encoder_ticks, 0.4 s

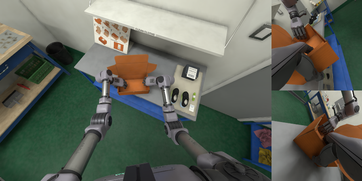R joints 17 1 88 41 -80 -92, 558 -165 37, 41 4 -91, 7 100 7, 15, tips 16 36 123, 22 66 125, 5 65 125, -12 65 121, -33 68 109. L joints 36 -8 56 33 -90 -91, 562 80 16, 5 -6 -100, 10 99 -5, 52, tips 15 -13 124, 24 -80 125, 5 -81 125, -14 -80 122, -35 -81 109. Torso joints 551. Base. Head -8 69. Camera 216 -7 788, 36 -5 -93, -14 -99 0
2236,2061,3053,2513,1139,1004,15,16,36,123,22,66,125,5,65,125,-12,65,121,-33,68,109,2453,1953,2689,2426,1023,1009,52,15,-13,124,24,-80,125,5,-81,125,-14,-80,122,-35,-81,109,551,0,0,2048,1957,2830

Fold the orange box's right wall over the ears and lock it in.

2229,2080,3052,2564,1152,1002,0,19,64,110,21,49,120,5,55,121,-12,62,120,-32,65,109,2443,1948,2688,2405,1032,1006,53,15,-14,125,24,-81,126,5,-80,126,-14,-80,122,-36,-81,109,550,0,0,2048,1958,2830
